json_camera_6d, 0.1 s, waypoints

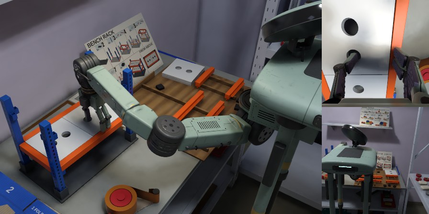R -239 53 1315, 1 77 64, 80 38 -47, 80. Base. Camera 1043, 2 -78 -63
{"arm": {"position": [-0.239, 0.053, 1.315], "rotation": [0.604, -0.516, 0.607, 0.797, 0.381, -0.470], "gripper": 0.080}, "base": [0.000, 0.000, 0.000]}

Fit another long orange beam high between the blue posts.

{"arm": {"position": [-0.239, 0.038, 1.309], "rotation": [0.604, -0.519, 0.604, 0.797, 0.385, -0.466], "gripper": 0.080}, "base": [0.000, 0.000, 0.000]}
